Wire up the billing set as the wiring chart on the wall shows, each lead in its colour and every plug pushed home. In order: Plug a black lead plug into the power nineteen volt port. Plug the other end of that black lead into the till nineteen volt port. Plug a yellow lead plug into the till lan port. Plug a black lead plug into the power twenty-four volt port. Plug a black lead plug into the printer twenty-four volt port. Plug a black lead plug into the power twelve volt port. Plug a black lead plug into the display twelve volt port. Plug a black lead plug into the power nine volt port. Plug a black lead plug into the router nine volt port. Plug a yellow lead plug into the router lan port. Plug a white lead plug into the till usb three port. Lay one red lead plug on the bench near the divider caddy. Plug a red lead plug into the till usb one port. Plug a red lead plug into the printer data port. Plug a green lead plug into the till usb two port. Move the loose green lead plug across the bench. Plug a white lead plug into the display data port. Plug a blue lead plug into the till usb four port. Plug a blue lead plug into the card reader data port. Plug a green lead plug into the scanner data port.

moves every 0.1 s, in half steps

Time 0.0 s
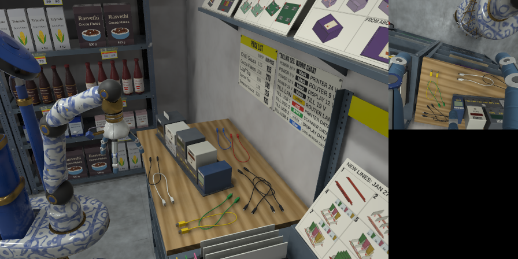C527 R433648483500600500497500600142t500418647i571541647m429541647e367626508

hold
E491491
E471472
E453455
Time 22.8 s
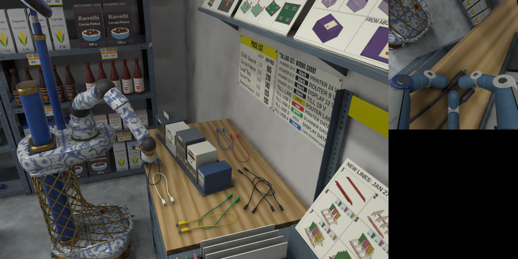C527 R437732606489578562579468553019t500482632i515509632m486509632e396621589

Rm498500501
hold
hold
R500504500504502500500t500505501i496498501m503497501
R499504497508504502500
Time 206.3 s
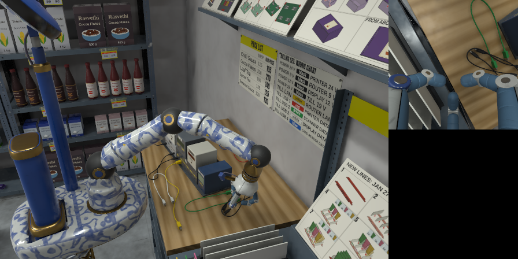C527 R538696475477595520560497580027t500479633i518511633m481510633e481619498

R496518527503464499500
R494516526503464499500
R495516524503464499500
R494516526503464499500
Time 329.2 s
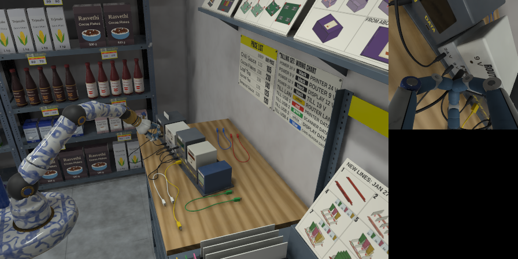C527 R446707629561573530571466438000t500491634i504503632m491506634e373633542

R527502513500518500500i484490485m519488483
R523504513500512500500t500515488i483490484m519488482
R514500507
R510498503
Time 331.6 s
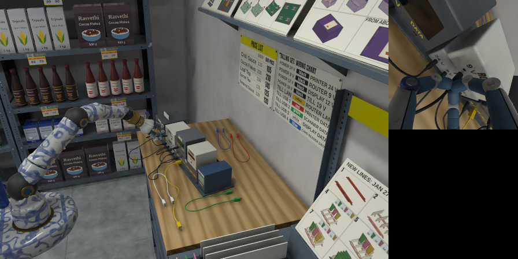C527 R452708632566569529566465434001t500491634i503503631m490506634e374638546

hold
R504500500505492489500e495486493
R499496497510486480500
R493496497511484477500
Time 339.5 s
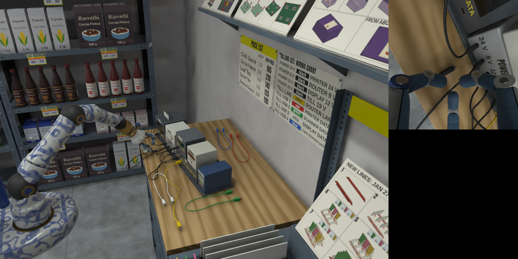C527 R436723626554579528575469442024t500480632i517510633m482510633e371633544

R503492486487520527500
R501492485489520528500i501501500
R500494487490518526500
R501494489490516524500
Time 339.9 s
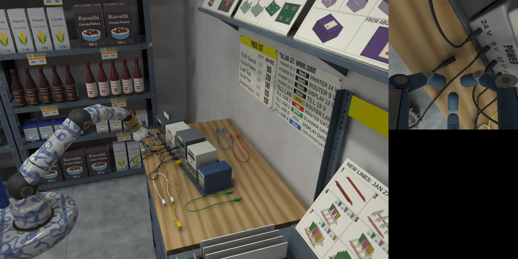C527 R436722623540590514572479434026t500479633i518511633m481511633e377638544

R502496492492514521500
R501496494496510513500
R500498496499506506500
hold
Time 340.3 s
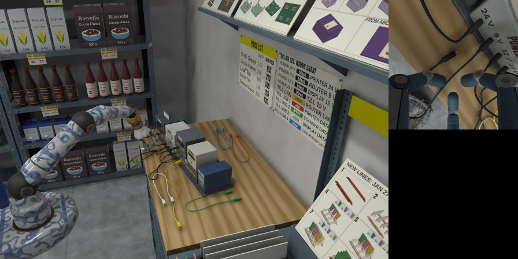C527 R436721622533594510569483430026t500479633i518511633m481511633e380642545

hold
hold
R500506509503502490500t500501500i499499499m501499499
R501514521506502478500t500503499i496497498m504498498
R498516523506502474500t500502500i498499500m502499500e477494515
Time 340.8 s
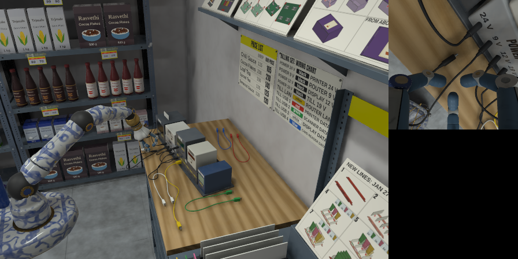C527 R436723624540591511567479428024t500480632i517510632m482510632e378642547

R498514521505502476500t500501500i499499500m501499500
R500512518506502478500t500503499i497498498m504498498
R498510517505502480500t500499500i499500500m501500500
R499510515504502482500t500502499i497498499m503498499
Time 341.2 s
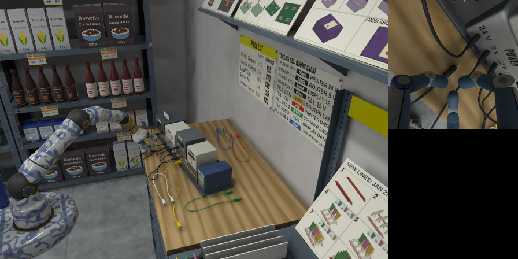C527 R436726628554583514561472426018t500482632i515508631m486508631e373642551

R498514513505500485500t500500501i501501502m499501502
R498520508503500490500i501501501
R500522504501500494500
R502522501
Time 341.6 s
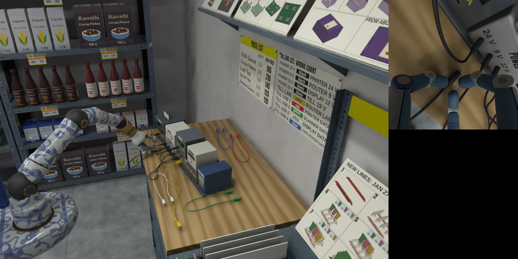C527 R436729630560578515559469425019t500482632i515509632m485509633e370644554

R500518500
hold
hold
hold
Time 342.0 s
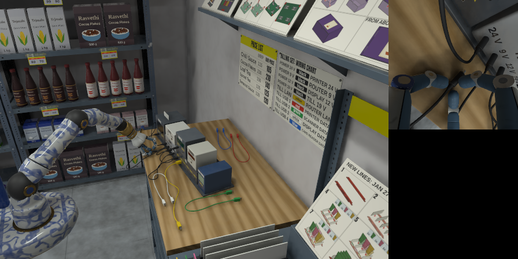C527 R436732630561578515559468426019t500483632i515509633m485509633e370644555

R500502500502500496500t500501501i499499500m502499500
R500504500501500494500t500504501i496497500m504497500
R498504499501500494500t500505500m504497500
R499506497t500505500i496497500m504497500
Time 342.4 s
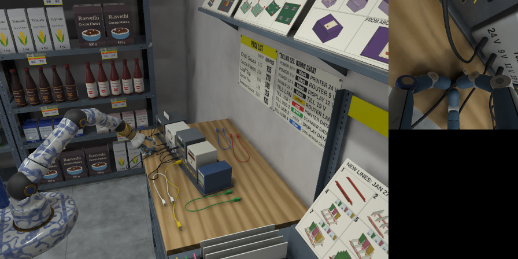C527 R436732630564575516558468425011t500487632i512507633m489507633e368644556

Rt500504500i495498500m504497500
Rt500504500i495498500m504497500
R500504500t500504500i495498500m504497500
Rt500501499i499499499m501498498
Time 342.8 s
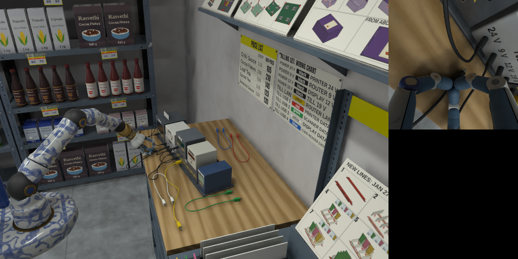C527 R436732630564575516558467425004t500490634i509505633m491506634e368644556

Rt500503497i497498497m504496496
Rt500505495i494496495m507495493
Rt500506495i492495494m508494493
Rt500508494i490494493m511492491
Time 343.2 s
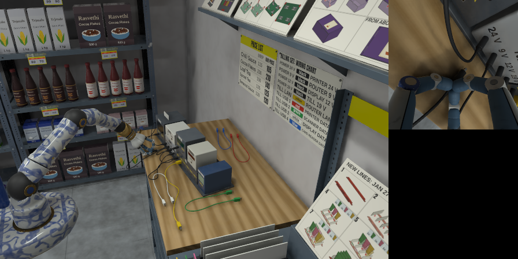C527 R436732630564575516558467425001t500491632i506503630m492506633e368644556

Rt500509494i491495493m512491490
Ri491495493m513491489
Rt500510493
hold
hold
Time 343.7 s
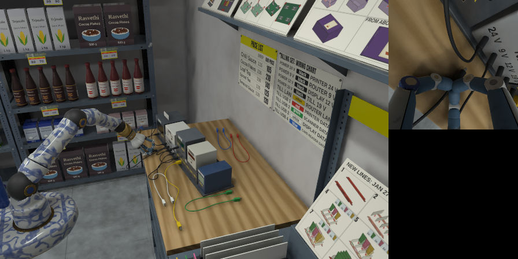C527 R436732630564575516558467425001t500491632i505503630m492506633e368644556

R500494500
R500486500
R500476500t500508495i492496495m511492491
R499470497t500507495i494497496m509493492
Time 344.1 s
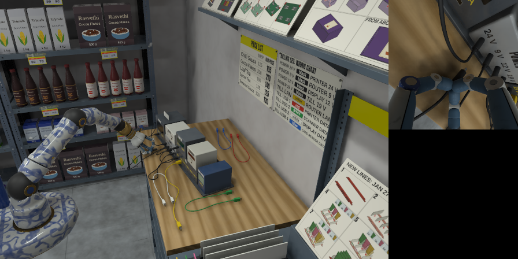C527 R436730630564575516558467425001t500491633i505503630m492506633e368642555

R501466498
R500466500t500507495i494496496
R500478500
hold
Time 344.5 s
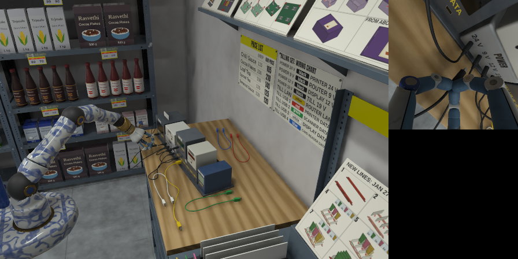C527 R436723630564575516558467425001t500491633i505503630m492506633e367640553

hold
hold
R504488497500498500500
R506476496500494500500
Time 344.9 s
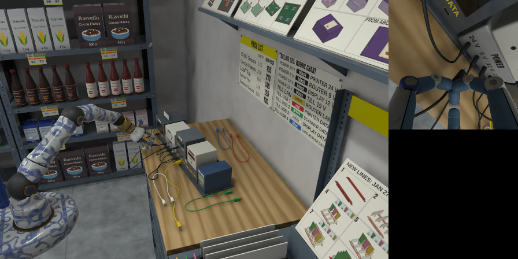C527 R437721630564575517559467426001t500491633i505503630m492506633e367639553

R508464493500490500500
R510454494501488498500
R513442491501486498500
R519438489501484498500
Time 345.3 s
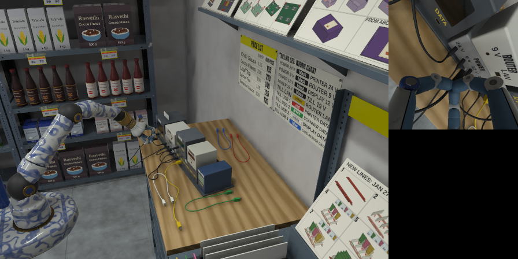C527 R439710629563574524565467432001t500491633i505503630m492506633e368633547

R528450493501482498500
R531468500501484498500
R529496505
R519516507
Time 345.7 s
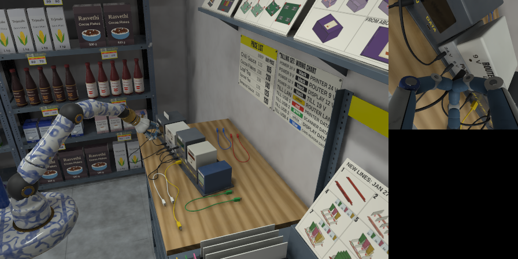C527 R445705629561573529570466438001t500491633i505503630m492506633e371631542

R511514505
Re507504499
hold
R500500500
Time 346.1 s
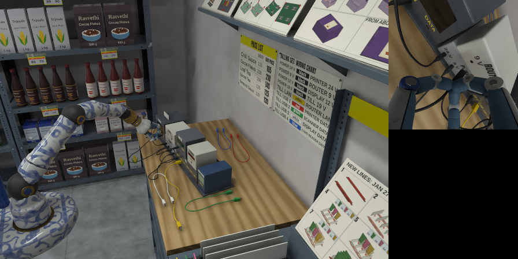C527 R446707629561573529570466438001t500491633i505503630m492506633e372633543

hold
hold
R514500507499504502500
R527502513499510506500t500509494i491495494m512491490
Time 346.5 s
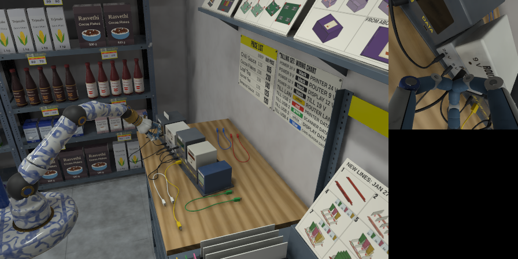C527 R447707630561574528570466437001t500491633i505503630m492506633e373634544

R525504512t500510493i491495493m513491489
R514500507
R507498503i490494493
R507500503
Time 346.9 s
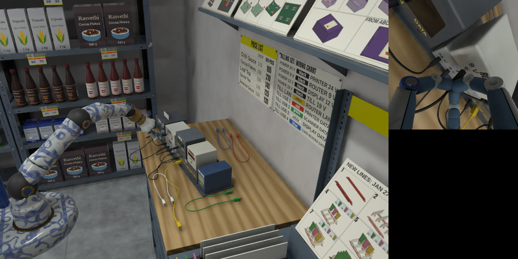C527 R451708632560575526568468435001t500491633i505503630m492506633e376639546

R509500504i490494492
R510498503t500511492m514490487
R508500502t500512491i488493490m516489486
Rt500514490i487492488m518488484
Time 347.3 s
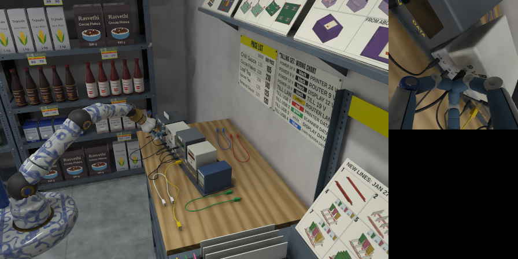C527 R452708632560575526568468435001t500491633i505503630m492506634e376640547

Rt500514489i486492488m518488483
hold
hold
R508500502
R512500503
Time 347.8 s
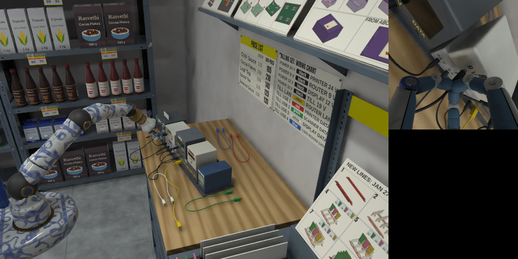C527 R452708633560575526568468435000t500491633i505503630m492506634e377641547

R515500505
R515500505
R514502503
R510502503
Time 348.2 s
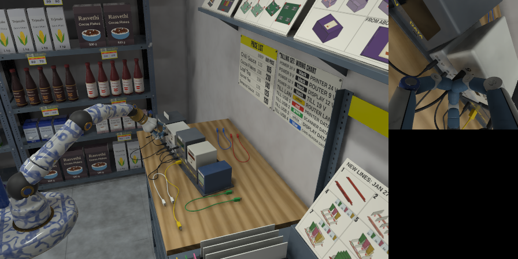C527 R453708633560575526568468435000t500491633i504503630m492506634e377642547

hold
hold
hold
R504500500t500513490i488493489m517489484
R501500498t500506494i496497495m509494491
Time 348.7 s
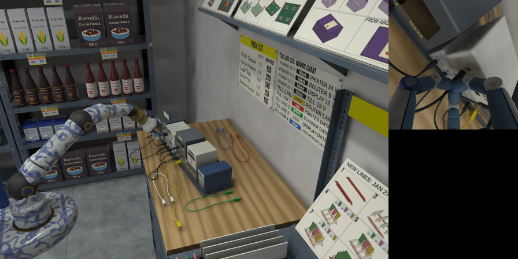C527 R453708633560575526568468435000t500491633i504503630m492506634e377642547

R499500497t500496499i506503501m498500497
R496500498t500492500i511506502m493503499
Rt500491501i511507503m492504500
R498498499i507504502
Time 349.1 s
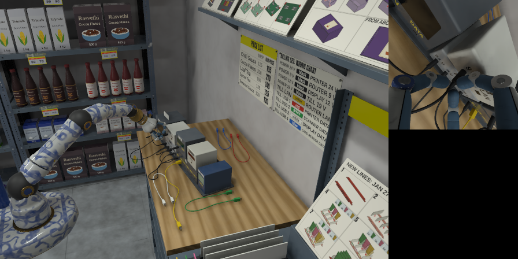C527 R453708633561575526568468435015t500484633i513507632m487508632e377641547

R498494499t500498500i502502501m497501501
R496486498499500502500
R493476497497500505500t500501500
R489466495496500509500m501500500
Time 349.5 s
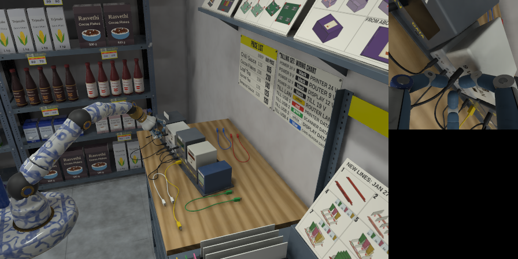C527 R452704632559577525569469435020t500482633i515509632m484509633e377640546

R484458492495500511500
R481456489495500511500
R486470491
hold
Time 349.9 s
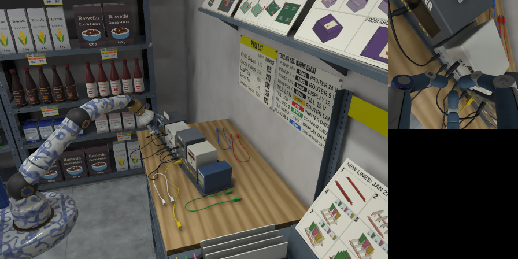C527 R449697630554581523571471436019t500482633i515509633m485509633e376638544

hold
hold
R498456499
R498412499
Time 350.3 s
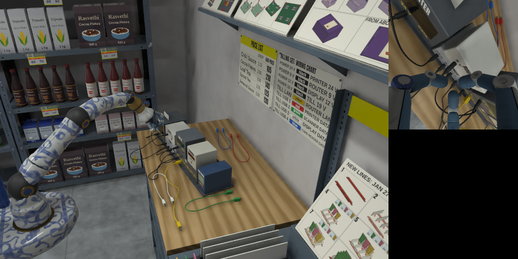C527 R448690631554581523571471436019t500482633i515509633m485509633e376637544

R498396499
R500406500
R500444500
hold
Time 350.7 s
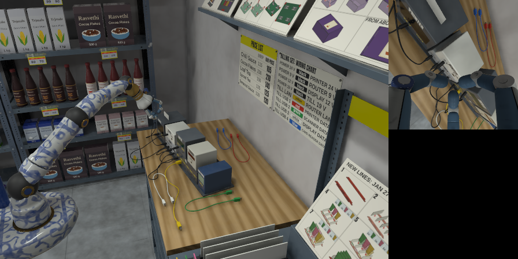C527 R448674630554581523571471436019t500482633i515509633m485509633e374638547

hold
hold
hold
hold
B501501500
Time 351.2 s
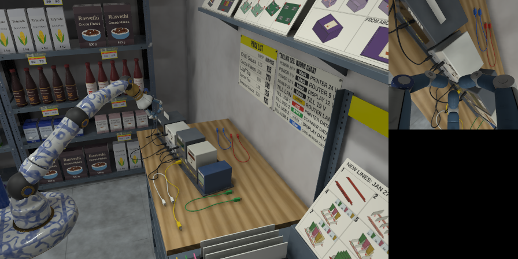C527 R448674630554581523571471436019t500482633i515509633m485509633e374638547

B505503500
B510507500
B515510500
B520513500
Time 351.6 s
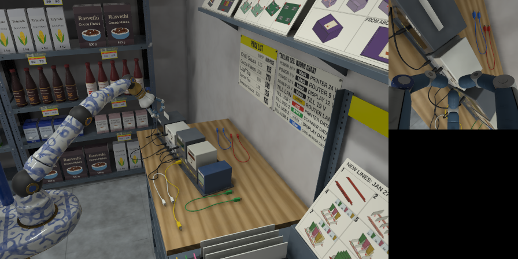C527 R452674636554581523571471436019t500482633i515509633m485509633e376638551

B526516500
B530520499
B534522499
B537524500
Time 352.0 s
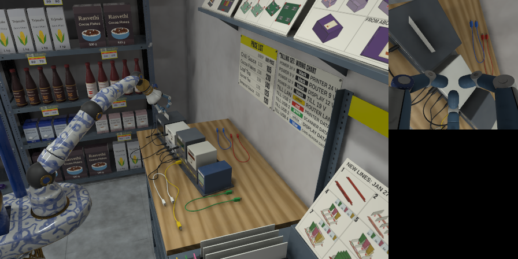C527 R460674650555581523571471436019t500482633i515509633m485509633e384638564

B540526500
B541527500
B543528500
B544529499
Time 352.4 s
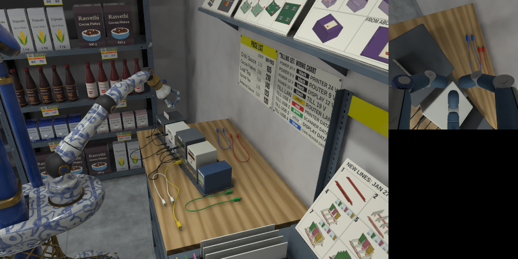C527 R472674668554581523571471436019t500482633i515509633m485509633e396638582

B544528499
B543528500
B542527500
B540526500
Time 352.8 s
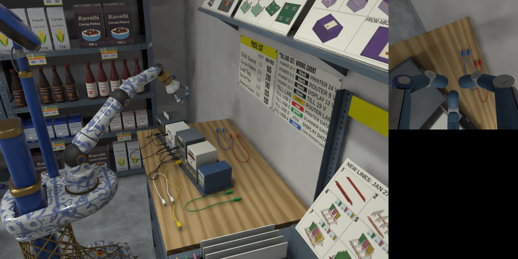C527 R484674688554581523571471436019t500482633i515509633m485509633e408638602

B537524500
B533521499
B529519500
B525517500
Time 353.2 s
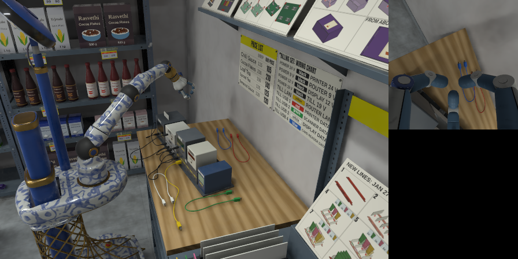C527 R493675702554581523571471435019t500482633i515509633m485509633e417638617

B520513500
R499496497 B516510500
B510507500
B505503500
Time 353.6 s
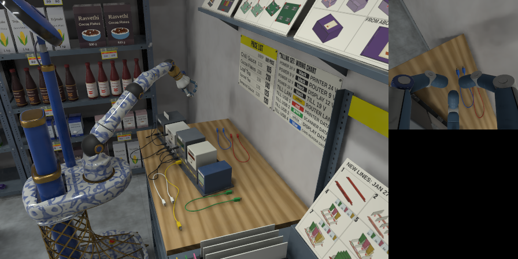C527 R497674708554581523571471435019t500482633i515509633m485509633e421638624

hold
hold
hold
hold
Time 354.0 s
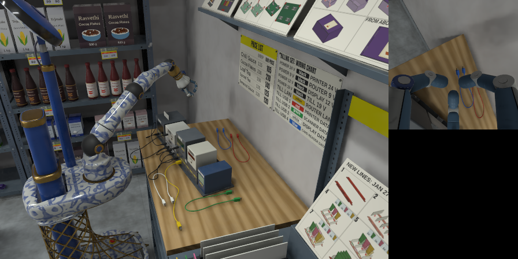C527 R497674708554581523571471435019t500482633i515509633m485509633e422638624

R501506498e500508500
R500520500e500522500
R500536500e500534500
R500548500e501538498
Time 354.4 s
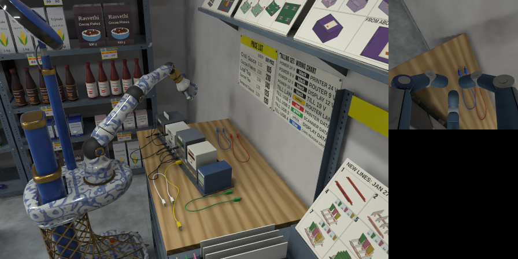C527 R497680708554581523571471435019t500482633i515509633m485509633e422642624

R500550500e500538496
R500542500e501538498
R498536499e500538500
R498538499e500540500
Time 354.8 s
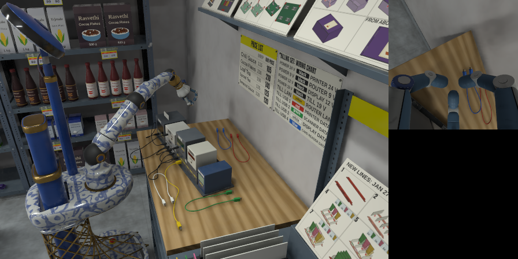C527 R497690708554581523571471435019t500482633i515509633m485509633e422651624

R500536500e499542502
R501524498e498540504
hold
hold
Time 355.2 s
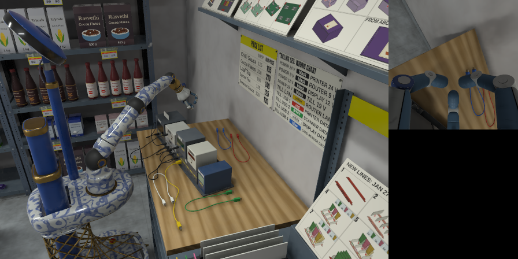C527 R497694707554581523570471435019t500482633i515509633m485509633e422658624

hold
hold
hold
R498488459500512504500t500496500i503501500m497502500
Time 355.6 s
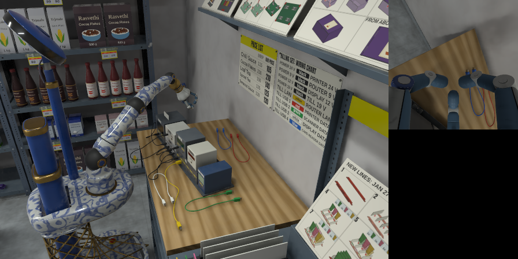C527 R497694707554581522570471435019t500482633i515509633m485509633e422658624

R493474417502522510500
R491466398503526512500
R490470400501526512500
R491472403501528512500m499500500
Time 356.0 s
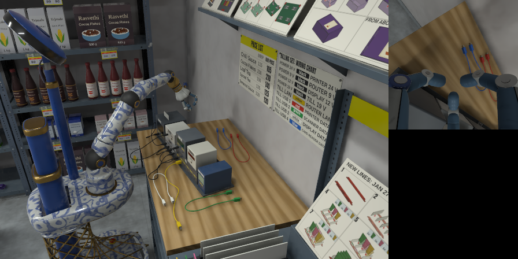C527 R495688685552585514558477422026t500478633i518510633m482511633e418644610

R490468400503528512500
R492470401503526512500
R492470401503526512500
R492470401503526512500
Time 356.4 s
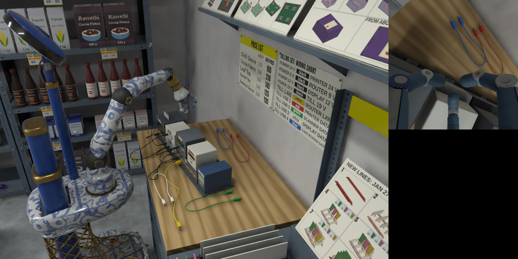C527 R493681663547588507543484411027t500478633i518510633m482511633e412635598

R492470401505526513500
R491470398506526512500
R492470401506526512500
R490470400506526512500
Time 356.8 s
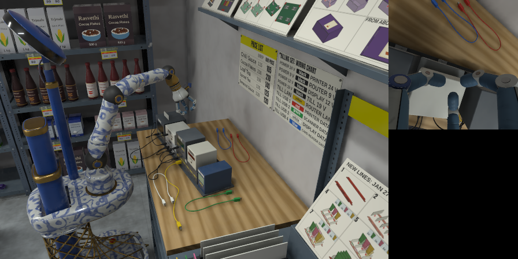C527 R491675641540592503525492404027t500478633i518510633m482511633e405629588

R492470401506526512500
R492470401506526510500
R493470399506526510500
R492470401506526510500
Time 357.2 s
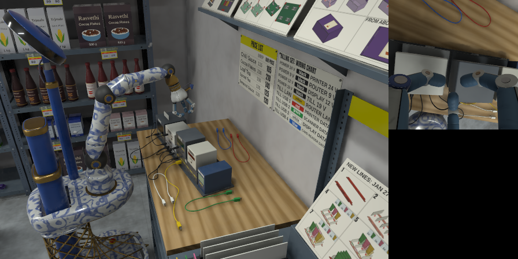C527 R489669621535594501509498400027t500478633i518510633m482511633e398625580

R492472401507526508500
R492478401507524508500
R493484399509524509500
R493498399510524507500
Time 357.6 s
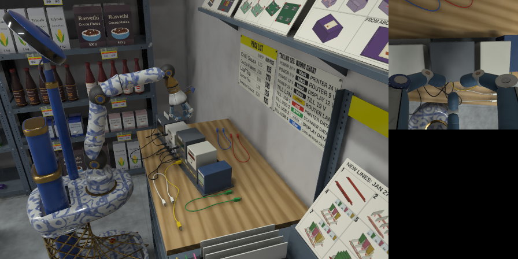C527 R487665599529596501490505401027t500478633i518510633m482511633e393624575

R492516401508524506500
R491530403508524506500
R494540406509524504500
R493544408509522504500
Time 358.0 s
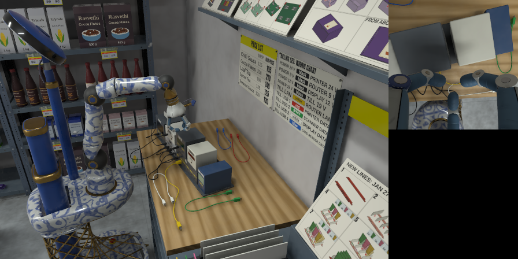C527 R485672575526596504470512406027t500478633i518510633m482511633e388623572

R493546408509522504500
R493546408510522503500
R493546408510522503500
R493546408510522503500
